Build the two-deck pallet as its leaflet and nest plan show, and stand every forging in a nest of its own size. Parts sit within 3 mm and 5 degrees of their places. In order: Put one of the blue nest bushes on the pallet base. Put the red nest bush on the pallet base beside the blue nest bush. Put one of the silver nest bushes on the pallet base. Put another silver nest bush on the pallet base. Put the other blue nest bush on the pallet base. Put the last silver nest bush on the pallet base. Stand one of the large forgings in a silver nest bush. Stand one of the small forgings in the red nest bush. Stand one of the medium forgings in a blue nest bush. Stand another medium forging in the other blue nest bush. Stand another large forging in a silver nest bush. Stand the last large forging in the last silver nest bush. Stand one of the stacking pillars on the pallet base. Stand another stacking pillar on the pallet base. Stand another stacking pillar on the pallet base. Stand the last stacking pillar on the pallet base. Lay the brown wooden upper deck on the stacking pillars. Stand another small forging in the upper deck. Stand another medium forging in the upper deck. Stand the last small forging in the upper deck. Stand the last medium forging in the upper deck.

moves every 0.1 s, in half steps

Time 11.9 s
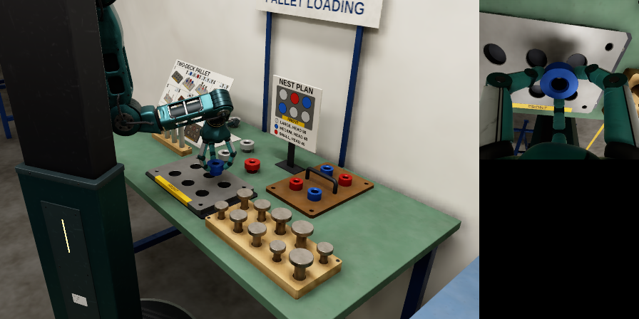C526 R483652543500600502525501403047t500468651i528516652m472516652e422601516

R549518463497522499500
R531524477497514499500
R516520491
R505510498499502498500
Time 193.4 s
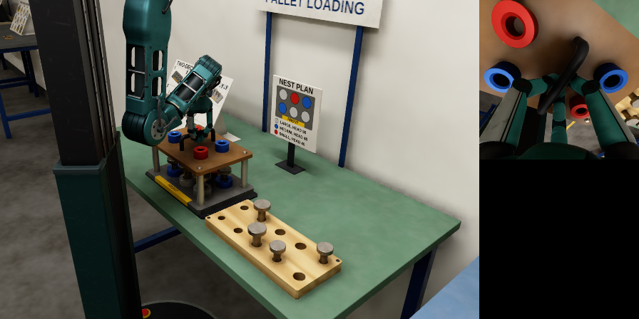C526 R467630548502600501563499422000t500492652i505503653m494503652e443594481

Rt500499500i501500500m499500500
Rt500498500i501501500m499501500
Rt500498499i501501499m499501499
Rt500494500i507504499m495503499
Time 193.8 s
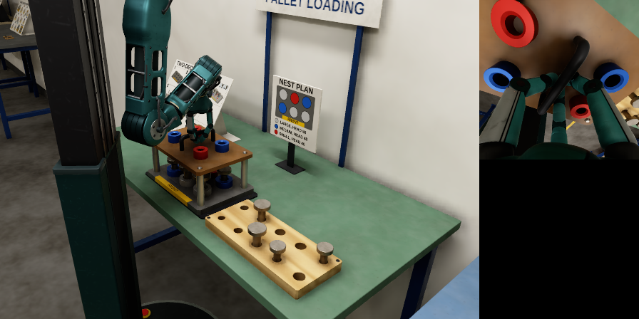C526 R467630548502600501563499422003t500489652i508504653m492505652e443593481

Rt500488500i511507499m490506500
Rt500484501i515509500m486508501
Rt500482501i516509501m484509501
Rt500488500i512507500m488507500
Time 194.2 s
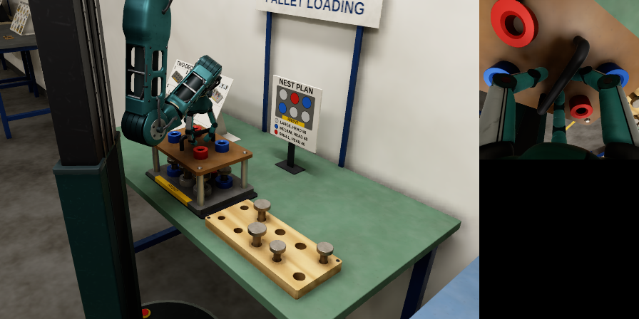C526 R467630548502600501563499422040t500469653i524514653m476514653e443593481

Rt500495500i507504500
Rt500499500
hold
hold
R500492500
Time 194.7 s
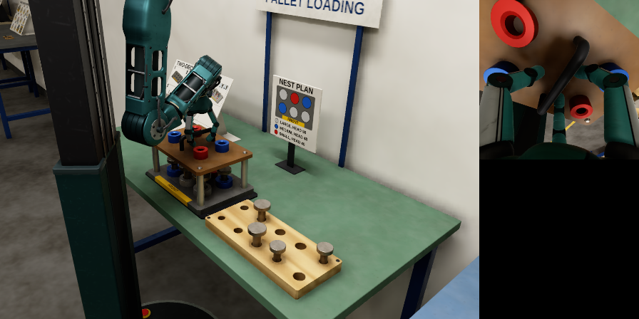C526 R467630548502600501563499422049t500467653i529517653m471517652e443593481

R500480500499500503500
R502462499500500504500
R505446496499502503500
R517448479498512501500
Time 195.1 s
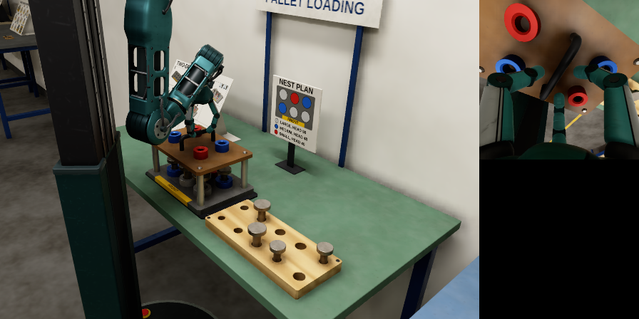C526 R468621547500600501562500421049t500467653i529517653m471517652e445594485

R537472455498524501500
R548496439498532501500
R549508437500536500500
R546514440500536500500
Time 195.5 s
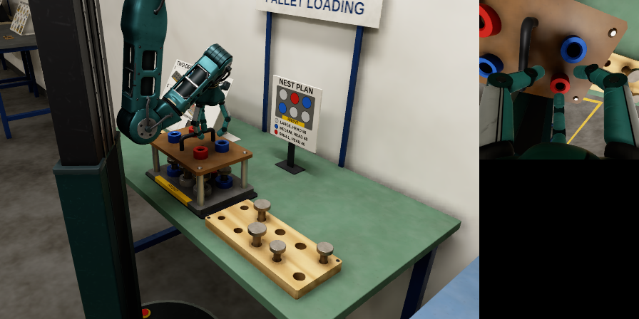C526 R478620535499600501541501409049t500467653i529517653m471517652e439593485

R544516446499536498500
R543518448497536499500
R543518450497536499500
R542516451497536499500
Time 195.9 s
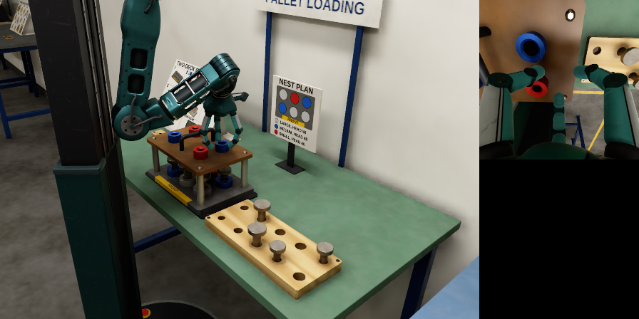C526 R487623524499600501516501401049t500467653i529517653m471517652e433593489

R541516449499536498500
R542518446499536498500
R544520446497536499500
R545520445497536499500
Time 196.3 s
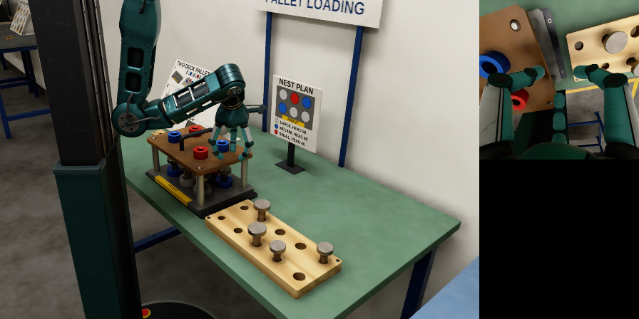C526 R496627512499600501489501401049t500467653i529517653m471517652e433593495

R548520441499534498500
R554520434499534498500
R558522428498536501500
R561522425498534501500
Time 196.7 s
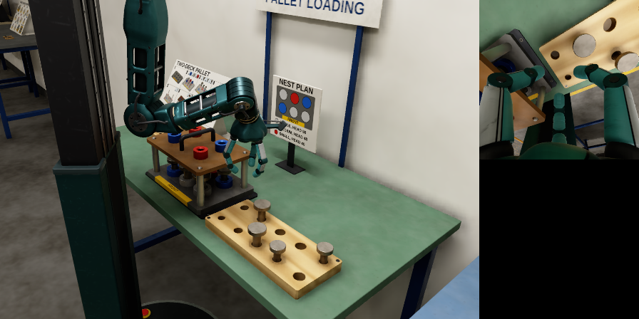C526 R508632498499600501463501407049t500467653i529517653m471517652e440594498

R564524423497530499500
R565522421497526499500
R565522421499524498500
R565522421499520498500
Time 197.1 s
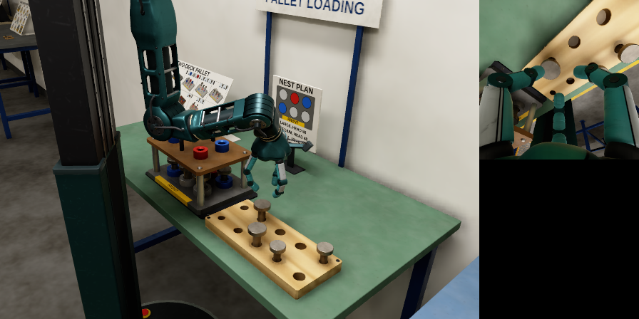C526 R522637481500600501446501416049t500467653i529517653m471517652e453595495

R565522421497516499500
R565520419498512501500
R565520419499510498500
R565522421499510498500
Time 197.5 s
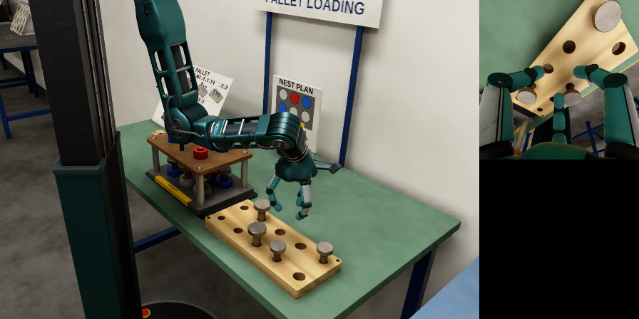C526 R536642464500600501439501421049t500467653i529517653m471517652e468593485

R565522421497508499500
R559522426497506499500
R550520436499504498500
R540520452
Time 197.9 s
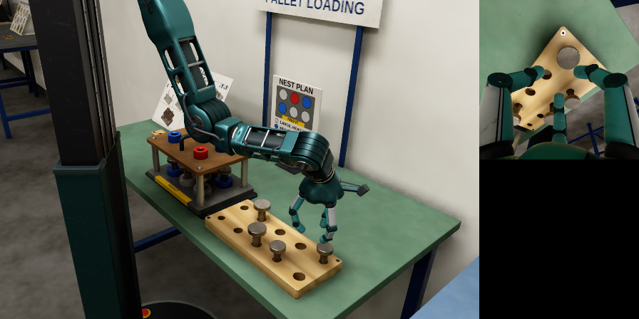C526 R549646449500600501436500424049t500467653i529517653m471517652e482587474

R529518467
R515512480
R505504491
R500502500500502500500
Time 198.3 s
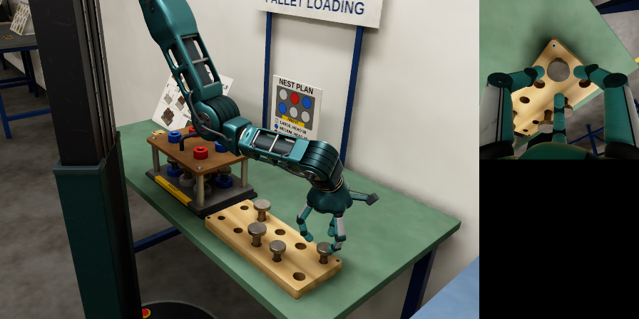C526 R551649445500600501436500424049t500467653i529517653m471517652e487584470

hold
hold
R504508500
R507518501498500501500
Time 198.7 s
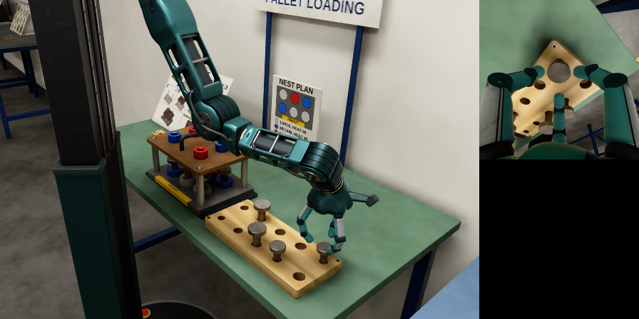C526 R552650446500600501435500424049t500467653i529517653m471517652e487584470

R507522501
R503524501
R501520502
R500514500
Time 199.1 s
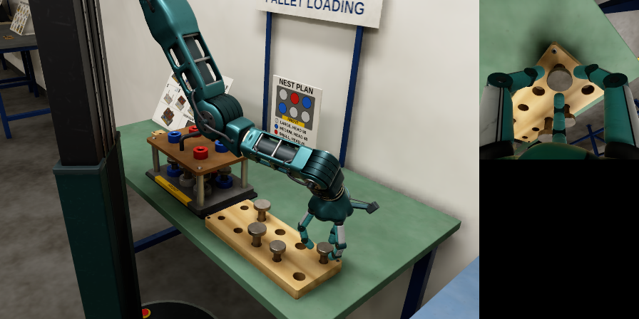C526 R553654446500600500435500424049t500467653i529517653m471517652e489583470

R500506500
R500502500
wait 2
Rt500506500i495497500m504497500
Rt500512500i490494500m509495500
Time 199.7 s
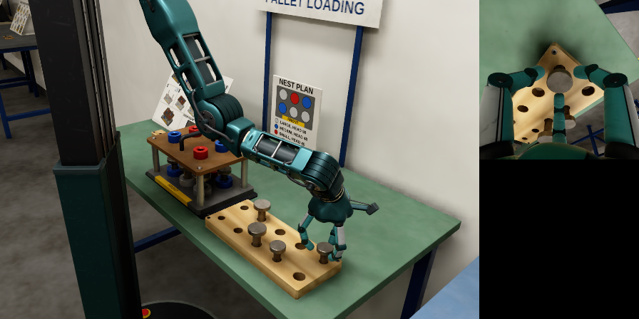C526 R553655446500600500435500424047t500468653i528516653m472516652e489583469

Rt500503499i496497499m504498499
Rt500510496i487492494m513492495
Rt500516492i479488488m521488489
Rt500519491i476486486m524486487
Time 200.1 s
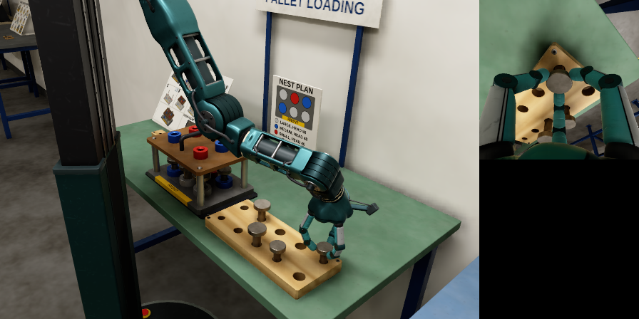C526 R553655446500600500435500424034t500475651i522513651m478513651e489583469

R500492500t500515494i480488490m520488490
R500478500t500513495i481489491m518489491
R500462500
R500444500
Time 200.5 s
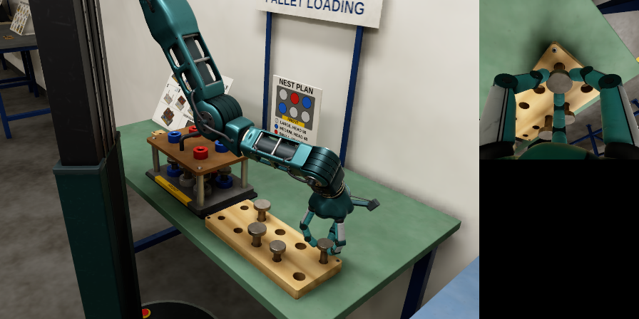C526 R553651446500600500435500424033t500475651i522513651m478513651e488583470

R495428509501504497500t500516493i479487489m521488489
R488414523502508499500t500518491i476486486m524486486
R477414543500514500500t500520490i473484484m526485484
R470422561498520501500
